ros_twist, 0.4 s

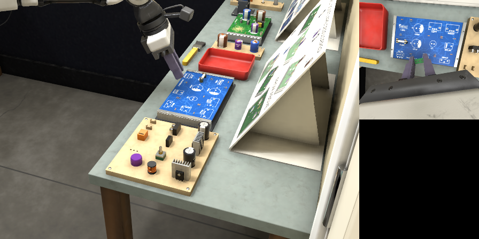R 835 138 75, 31 -27 -91, -65 -76 1, 22. Base. Camera 217 -598 612, 53 62 -58, 77 -64 1

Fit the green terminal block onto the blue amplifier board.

twist: {linear: {x: 0.124, y: 0.062, z: -0.040}, angular: {x: -0.01, y: 0.00, z: -0.70}}
gripper: {position: 0.000}
cmd_vel: {linear: {x: 0.000, y: 0.000}, angular: {z: 0.000}}
